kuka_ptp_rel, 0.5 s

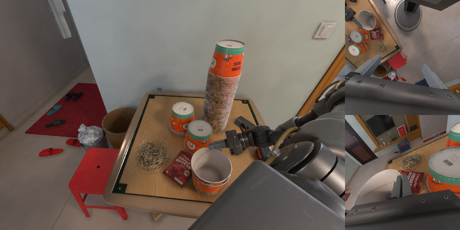R joints 18 93 -88 105 33 33 -110, 346 -465 170, 62 68 -38, 67 -72 -18, 3. L joints 160 -10 -146 67 76 93 -69, 386 -27 693, 0 0 -100, 0 100 0, 110. Torso joints 800. Camera 115 -54 743, 58 -47 -66, -63 -78 0

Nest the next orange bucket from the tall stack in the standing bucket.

R: PTP_REL {A1 -0.41, A2 -1.26, A3 -0.31, A4 -1.26, A5 0.58, A6 0.12, A7 -0.20}
R: GRIP(3.3)
L: PTP_REL {A1 -0.04, A2 -0.01, A3 0.05, A4 -0.04, A5 -0.07, A6 0.04, A7 -0.02}
